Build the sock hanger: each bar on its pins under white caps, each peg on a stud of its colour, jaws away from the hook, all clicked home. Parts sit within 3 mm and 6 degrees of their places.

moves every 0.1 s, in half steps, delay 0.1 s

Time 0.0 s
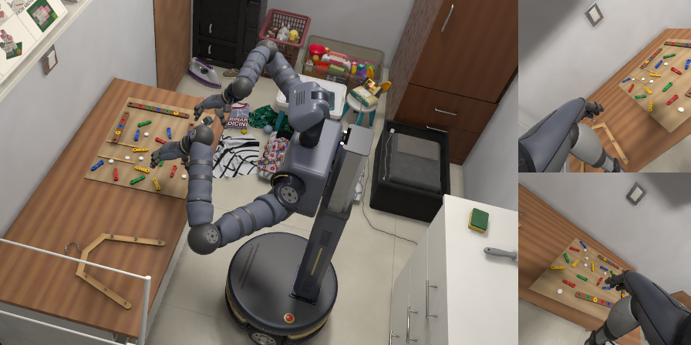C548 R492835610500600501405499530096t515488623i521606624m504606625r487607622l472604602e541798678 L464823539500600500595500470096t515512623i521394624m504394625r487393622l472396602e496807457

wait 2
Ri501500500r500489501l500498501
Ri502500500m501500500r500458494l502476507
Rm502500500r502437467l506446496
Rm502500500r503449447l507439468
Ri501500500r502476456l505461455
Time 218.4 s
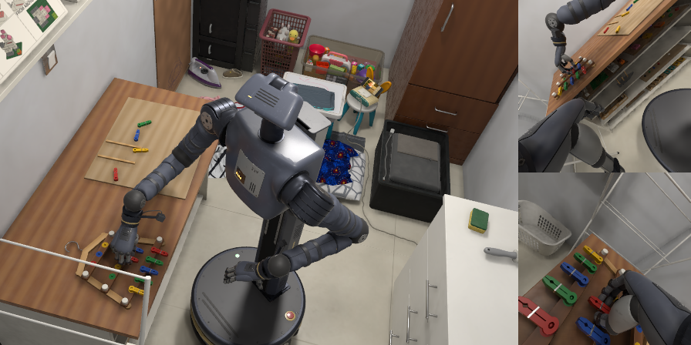C548 R431896491499600499476499403019t516527624i521561625m505560624r489547612l479539560e468860586 L533896476500600500594500466096t515512623i521394624m504394625r487393622l472396602e622847503

Ri501503500m499503500
Ri501503500m499503500
Rm500503500r500504503
Ri500502500m500503500
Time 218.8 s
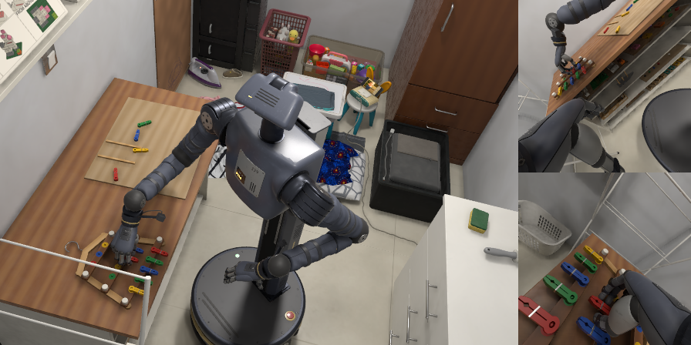C548 R431896491499600500476499403024t515525625i522565625m504564623r489547612l479539560e468860586 L533896476500600500594500466096t515512623i521394624m504394625r487393622l472396602e622847503

Rr500503502
Rr500503502
hold
Rr500502502
Rm500502501r500504505
R500500500500500500500r500504506
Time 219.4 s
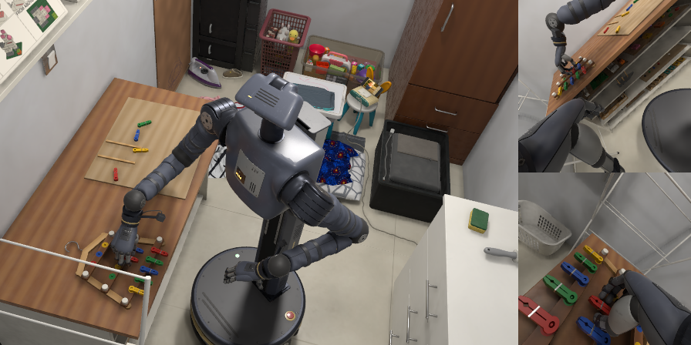C548 R431896491499600500476499403026t515525625i522567625m504566623r489547612l479539560e468860586 L533896476500600500594500466096t515512623i521394624m504394625r487393622l472396602e622847503

R501492498m500503501
R501484498m501500500r500507506
R501476498m500499500r499507504
R499472502500498500500t500501500r499501499
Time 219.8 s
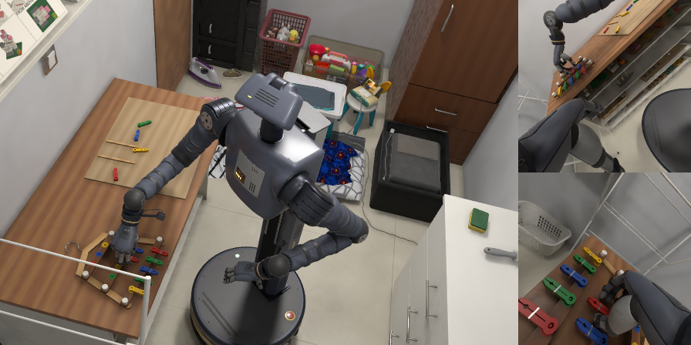C548 R431893491499600500476499403027t515525625i522567625m505568624r489553619l479539560e467860586 L533896476500600500594500466096t515512623i521394624m504394625r487393622l472396602e622847503

R501472509500494500500r500496497
R503474533500476500500t500502500i499499501m500499501
R506478561500456500500r500496499
R509488584500442500500e470450579
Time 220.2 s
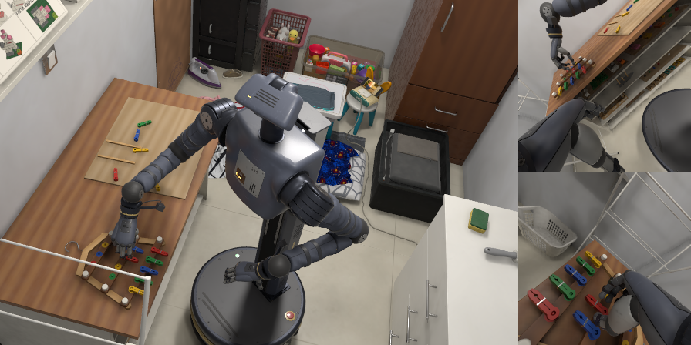C548 R432887498499600500494500400024t515527625i522566626m504566625r489549616l479539560e462855594 L533896476500600500594500466096t515512623i521394624m504394625r487393622l472396602e622847503

R512496593500434500500e477446579
R513500596500432500500e478442571
R513500596501430498500e479444560
R511500597501430498500
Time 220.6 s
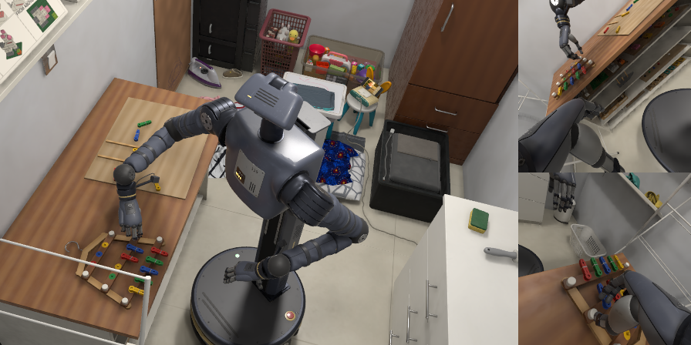C548 R434886519499600499543500410024t515527625i521566626m504566625r488548616l479539560e457843609 L533896476500600500594500466096t515512623i521394624m504394625r487393622l472396602e622847503

R511500597500430500500
R513502598502430501500
R513502598503430499500
R513500598503430499500
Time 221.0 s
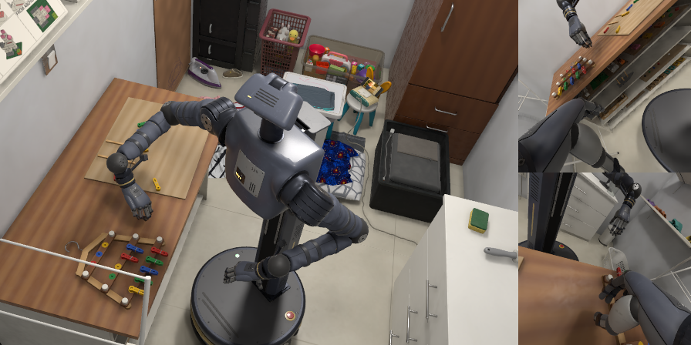C548 R436886540499600499583500444024t515527625i521566626m504566625r488548616l479539560e454832618 L533896476500600500594500466096t515512623i521394624m504394625r487393622l472396602e622847503

R513502598503430499500
R513502598500430500500
R515502598500430500500
R515500598503430499500
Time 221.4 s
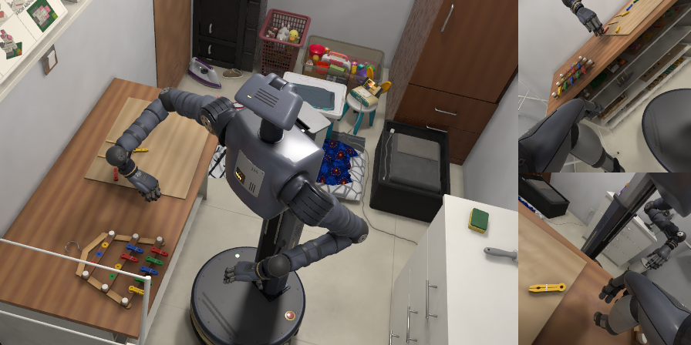C548 R439887561499600498600500493024t515527625i521566626m504566625r488548616l479539560e452820625 L533896476500600500594500466096t515512623i521394624m504394625r487393622l472396602e622847503

R513502596503432499500
R510514586502438501500
R509524571502450501500
R506528542502470501500
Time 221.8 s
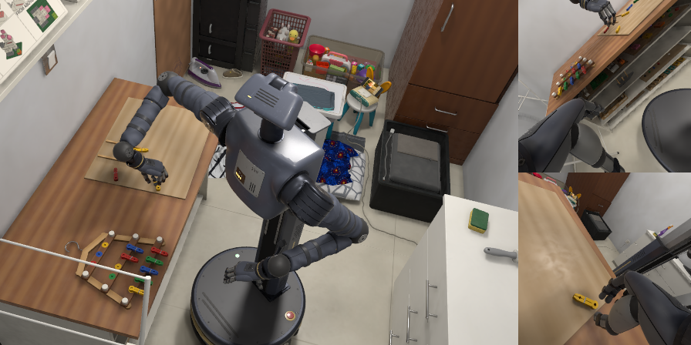C548 R441889580500600499592500538024t515527625i521566626m504566625r488548616l479539560e450807629 L533896476500600500594500466096t515512623i521394624m504394625r487393622l472396602e622847503

R501526515
R499516502
hold
R502500501500500500500
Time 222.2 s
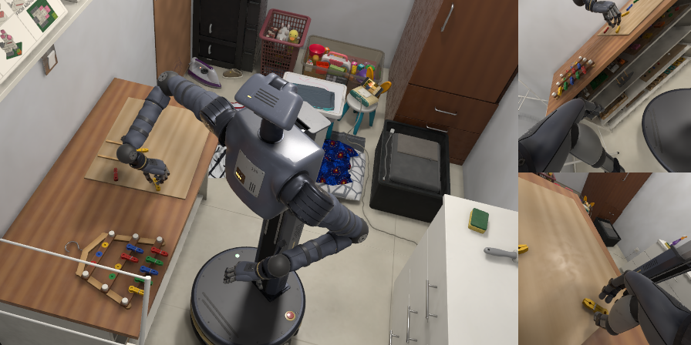C548 R441893582500600500591500542023t515527625i521566626m504566625r488548616l479539560e451809629 L533896476500600500594500466096t515512623i521394624m504394625r487393622l472396602e622847503

hold
hold
R500508500
R500516500
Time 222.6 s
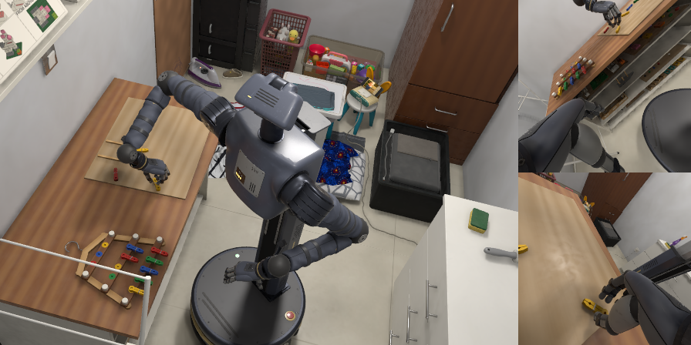C548 R441894582500600499590500543023t515527625i521566626m504566625r488548616l479539560e451809629 L533896476500600500594500466096t515512623i521394624m504394625r487393622l472396602e622847503

R500522500
R500524500
R502522501501500498500
R500514500
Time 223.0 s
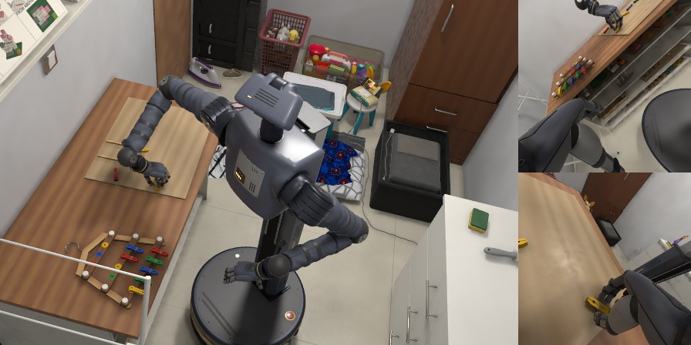C548 R441898582501600500590500543023t515527625i521566626m504566625r488548616l479539560e453814628 L533896476500600500594500466096t515512623i521394624m504394625r487393622l472396602e622847503

R500506500
Rr500501501
Rr500502502
hold
Rt500507500i500497500m499497501
Ri500495499m499497500r499503502
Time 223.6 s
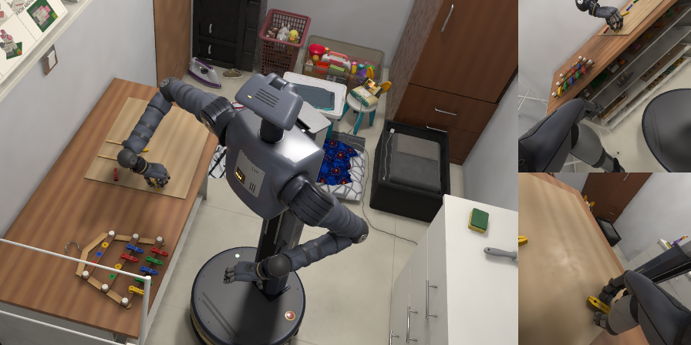C548 R441899582501600499590500543022t515528625i521565626m504566625r489547616l479539560e453815628 L533896476500600500594500466096t515512623i521394624m504394625r487393622l472396602e622847503

Ri500495499m500496500
Ri500495499m500495499r499504502
Rt499502499i500495499
Ri500495499m500495499
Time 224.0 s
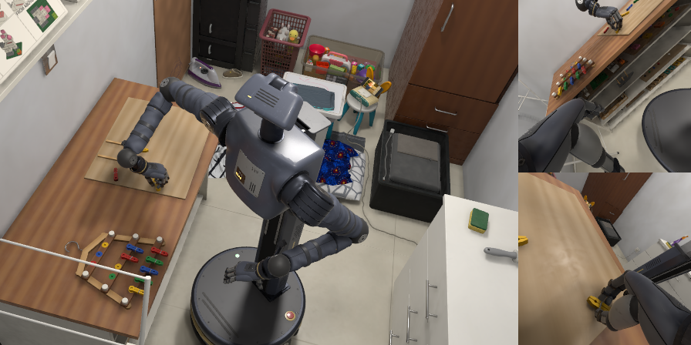C548 R441899582501600499590500543012t515533625i521560625m504560625r488548616l479539560e453815628 L533896476500600500594500466096t515512623i521394624m504394625r487393622l472396602e622847503

Rt499502499m500495498r500503502
Rt499504499i500496499
Rt500506499r500502502
Rt500508498
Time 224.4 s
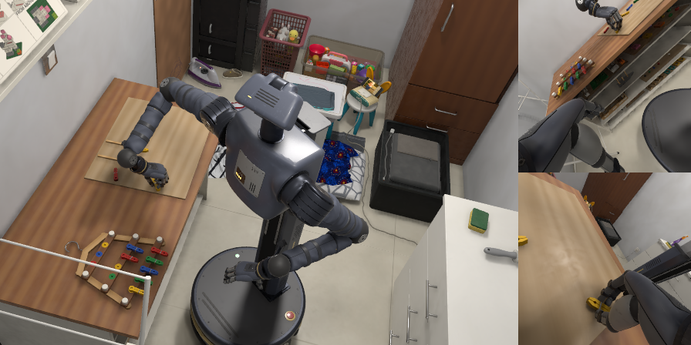C548 R441899582501600499590500543011t515532625i522558625m503559625r489547616l479539560e453815628 L533896476500600500594500466096t515512623i521394624m504394625r487393622l472396602e622847503

hold
hold
R500492500
R501476498
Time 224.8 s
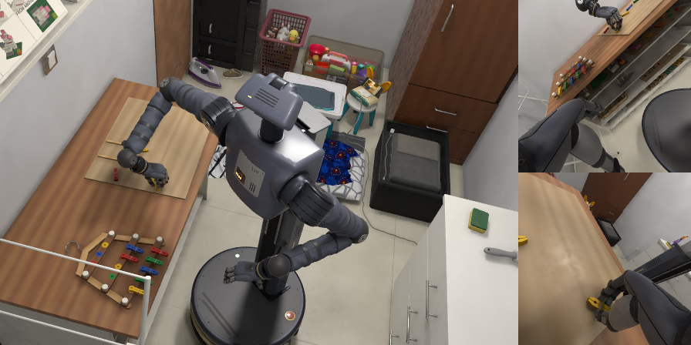C548 R441898582501600499590500543010t515533625i522558625m503559625r488548617l479539560e453814628 L533896476500600500594500466096t515512623i521394624m504394625r487393622l472396602e622847503

R500454489502506501500t501501500r500500499e492470506
R496438475500518500500t501502500e490470503
R492452444500538500500t502503499r500499499
R487474417500556500500t502506499
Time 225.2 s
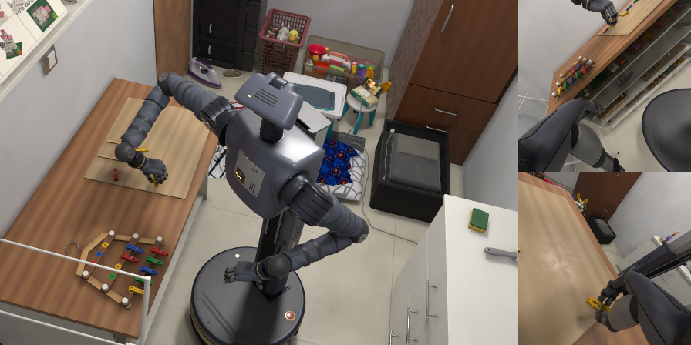C548 R441888576500600500596500529011t515531625i522557625m503558624r489548616l479539560e451811628 L533896476500600500594500466096t515512623i521394624m504394625r487393622l472396602e622847503

R484490401500564500500t501509498r500500501
R484498399501566498500t500511497
R484500399500568500500
R484500399500568500500
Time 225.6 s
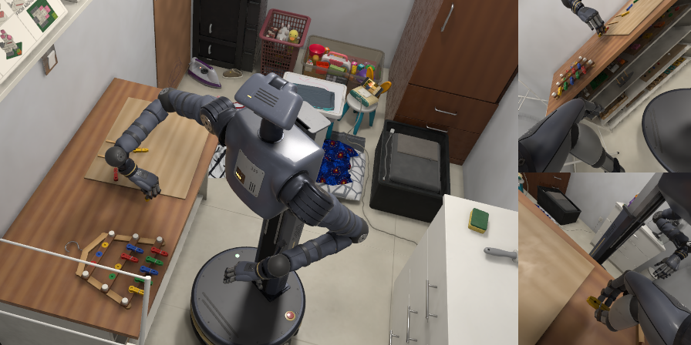C548 R437886551500600501596500473010t516533625i522559625m503558624r489547616l479539560e452826620 L533896476500600500594500466096t515512623i521394624m504394625r487393622l472396602e622847503

R486500400498568499500
R486500400497568501500
R484500401499568502500
R484502399500568500500
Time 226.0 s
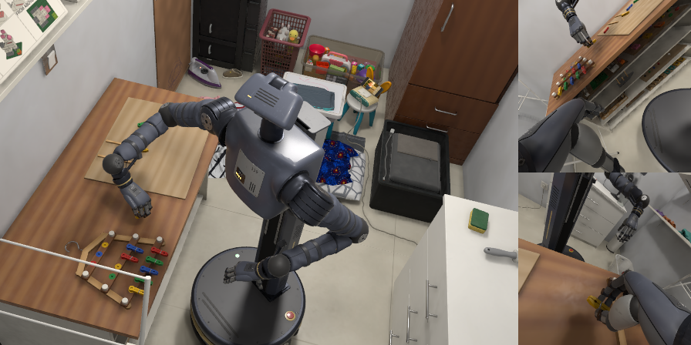C548 R434886531501600500575500433010t516534625i522559625m503558624r489547616l479539560e453837612 L533896476500600500594500466096t515512623i521394624m504394625r487393622l472396602e622847503

R486502400500568500500
R486500400499568502500e515550452
R484500401499566502500e517552445
R484500399499566502500e518548436
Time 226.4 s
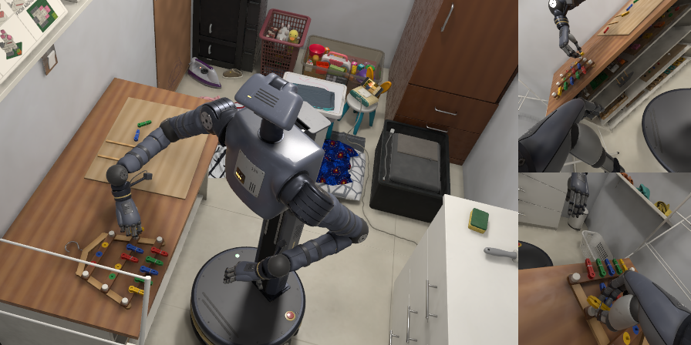C548 R431886509501600500533500405010t516534625i522559625m503558624r489547616l479539560e455848600 L533896476500600500594500466096t515512623i521394624m504394625r487393622l472396602e622848503

R486502400499568502500e521548427
R485504402499568502500e526548418
R487508411499562502500e528544414
R488514424501552503500e530534421
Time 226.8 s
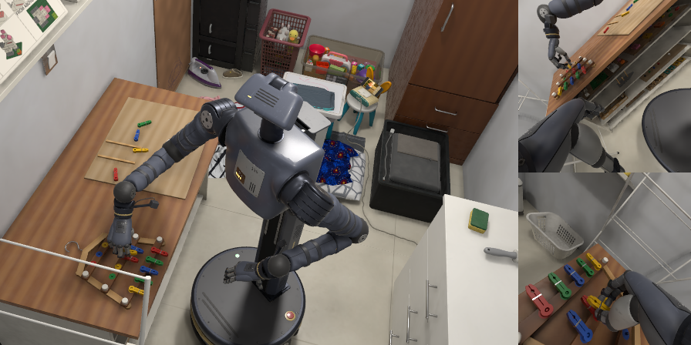C548 R429887488501600500484500401010t516534625i522559625m503558624r489547616l479539560e460858583 L533896476500600500594500466096t515512623i521394624m504394625r487393622l472396602e622847503

R492520455501532503500
R497524484
R500518500499502502500
hold
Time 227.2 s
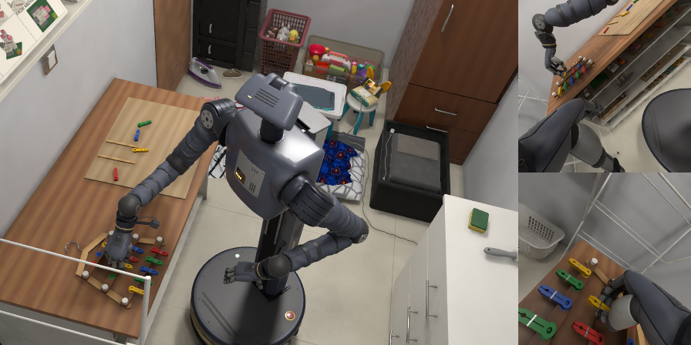C548 R428891481501600500470500405010t516534625i522559625m503558624r489547616l479539560e464860576 L533896476500600500594500466096t515512623i521394624m504394625r487393622l472396602e622847503

hold
hold
R499504502502494501500
R497506503502488501500
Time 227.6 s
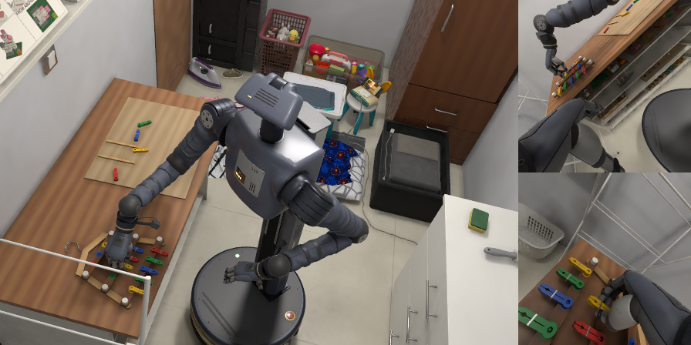C548 R428891482500600500471500404010t516534625i522559625m503558624r489547616l479539560e464860576 L533896476500600500594500466096t515512623i521394624m504394625r487393622l472396602e622847503

R497506501499490502500
R500510500
R502522501
R502530501503500499500
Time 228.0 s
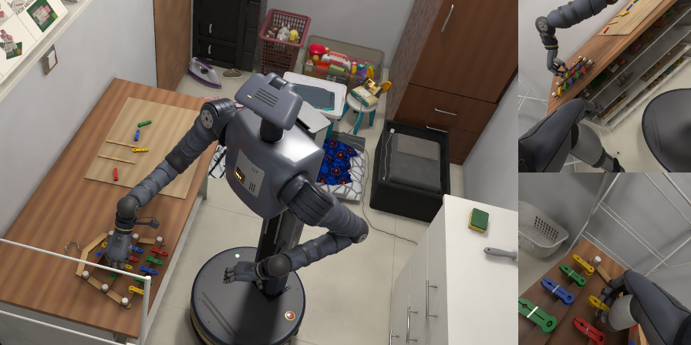C548 R427894481499600499476499403010t516533625i522559625m503558624r489546615l479539560e463860577 L533896476500600500594500466096t515512623i521394624m504394625r487393622l472396602e622847503

R501534504t498501500r500502501
R501536509503500497500r499504503
R501534509t496503499r499505503
R503532510t497505498r499505503
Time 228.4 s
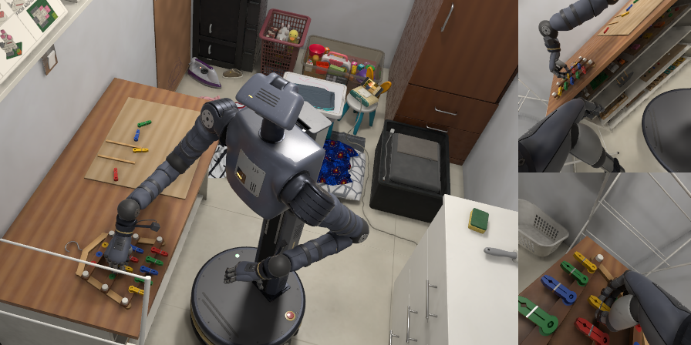C548 R427896481498600500476499403011t515532625i522558625m504557623r489543612l479539560e464860577 L533896476500600500594500466096t515512623i521394624m504394625r487393622l472396602e622847503

Rt498507497
R503528510t499509497
R502518507
R501506504
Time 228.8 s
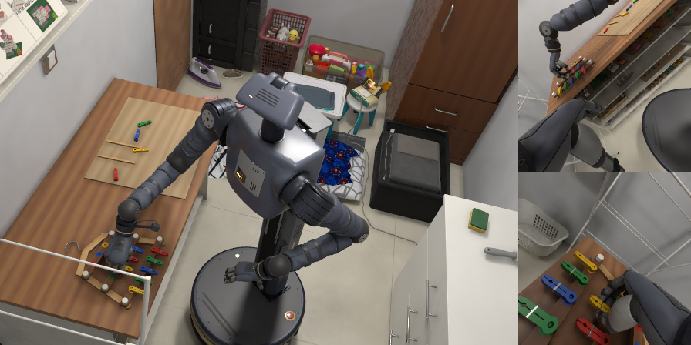C548 R427896481498600500476500403010t514532624i522558625m503557623r489544611l479539560e463860577 L533896476500600500594500466096t515512623i521394624m504394625r487393622l472396602e622847503

R499506502501500496500
R499506502t502503500r500501502
Rt503504500
Rr500502502
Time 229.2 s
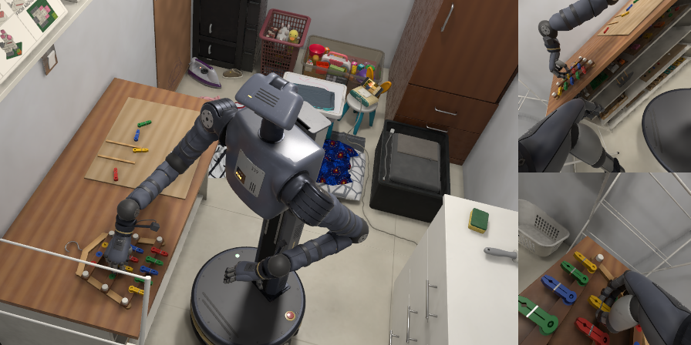C548 R427896481499600500476500403011t515532625i522558625m504557623r489544612l479539560e463860577 L533896476500600500594500466096t515512623i521394624m504394625r487393622l472396602e622847503

Rt502495500i500503500m500503500r500503503
Rt502494500i499503500r500505503
Rt502495499i499503500m501503500r499505503
Rt499494500i500503500m501503500
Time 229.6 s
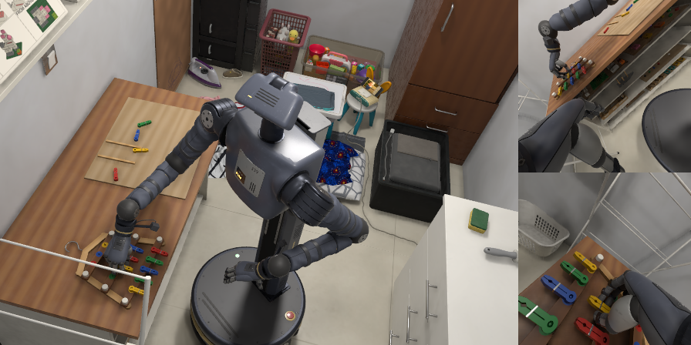C548 R427896481499600500476500403018t517527625i521561625m504560623r489545612l479539560e463860577 L533896476500600500594500466096t515512623i521394624m504394625r487393622l472396602e622847503

Rt498498500i501503500m500503500r499505503
Ri501503500
Ri501503500m499503500
Rt499501500m499503499r499504503
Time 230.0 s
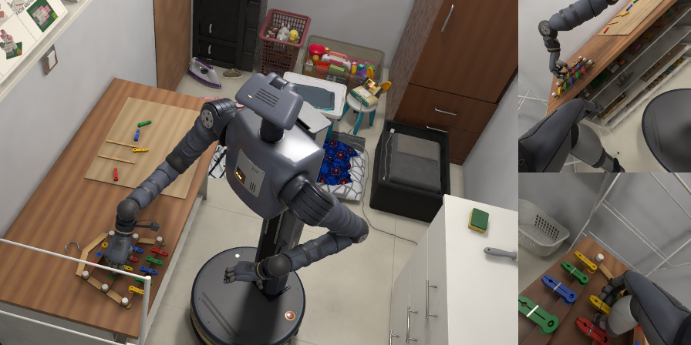C548 R427896481499600500476500403024t515525625i522564625m504562623r489545612l479539560e463860577 L533896476500600500594500466096t515512623i521394624m504394625r487393622l472396602e622847503

Ri500502500m499503499
Rm500504500
Rr499503503
hold
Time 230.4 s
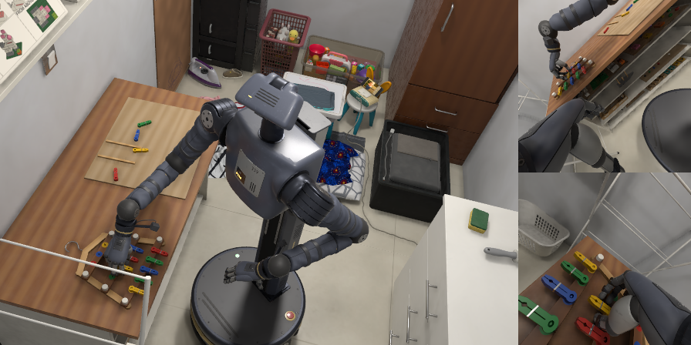C548 R427896481499600500476500403026t515525625i522566625m503567622r489545612l479539560e463860577 L533896476500600500594500466096t515512623i521394624m504394625r487393622l472396602e622847503

Rr500503502
Rr500506506
R500498500500500500500r501507507
R500490500
R501484498r500509507
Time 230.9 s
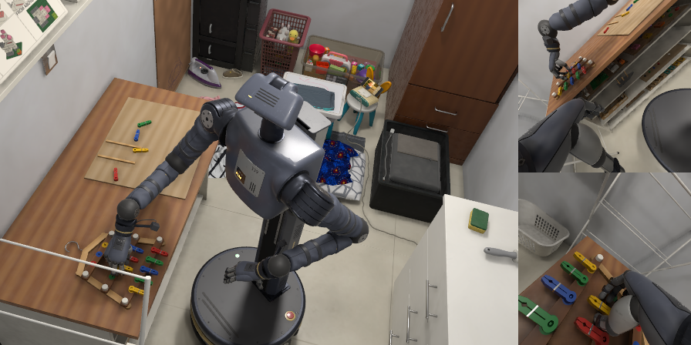C548 R427895481499600501476500403027t515525625i522566625m503567623r489547616l479539560e463860577 L533896476500600500594500466096t515512623i521394624m504394625r487393622l472396602e622847503

R498478499r498507504
R499472502t500501500m500500501r498499499
R500470511m500499502r499495497
R498474542t500502500i499500501r501495497
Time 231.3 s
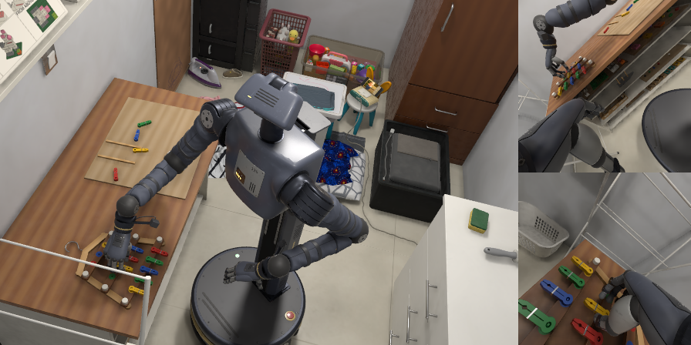C548 R427889482499600500476500403026t515526625i522566625m503567624r488550618l479539560e461859577 L533896476500600500594500466096t515512623i521394624m504394625r487393622l472396602e622847503

R497480575
R498488597
R499496608e523476599
R498500609m501500501
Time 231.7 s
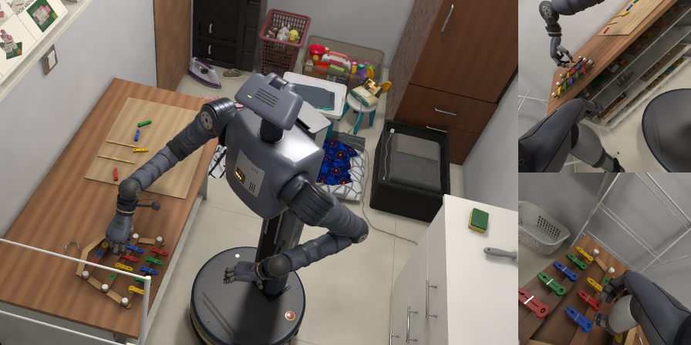C548 R426886502499600500476500403024t515527625i521566626m503566625r489548617l479539560e464855596 L533896476500600500594500466096t515512623i521394624m504394625r487393622l472396602e622847503

R496500609500498500500
R496500609
R496500609
R496500609e541444582
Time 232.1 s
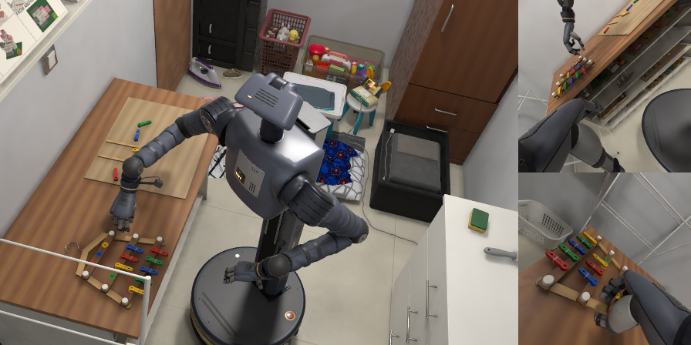C548 R425886526499600500477500403024t515527625i521566626m504567626r489548617l479539560e470843618 L533896476500600500594500466096t515512623i521394624m504394625r487393622l472396602e622847503

R499500608e547446571
R499502608e550448562
R496502609e554454553
R495500611
